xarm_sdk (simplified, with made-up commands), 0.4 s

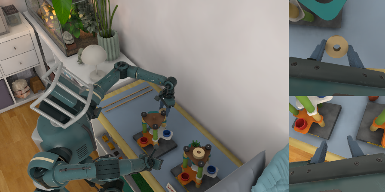R 436 105 126, 15 69 -71, 98 -22 0, 53. L 406 461 119, -15 -13 -98, -64 77 0, 54. Base. Camera 654 -850 1480, -20 71 -68, 97 24 -3
right.set_servo_cartesian([435.9, 104.8, 125.7, 180.0, -45.0, 77.5])
right.set_gripper_position(413)
left.set_servo_cartesian([406.0, 460.7, 119.3, -180.0, -11.4, -140.4])
left.set_gripper_position(421)
base.move(0.0, 0.0, 0.0)

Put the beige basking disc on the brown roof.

right.set_servo_cartesian([435.9, 104.8, 125.8, 179.9, -44.8, 77.6])
left.set_servo_cartesian([341.3, 453.2, 187.2, -180.3, -12.1, -137.5])
left.set_gripper_position(391)
base.move(0.1, -0.1, 0.0)
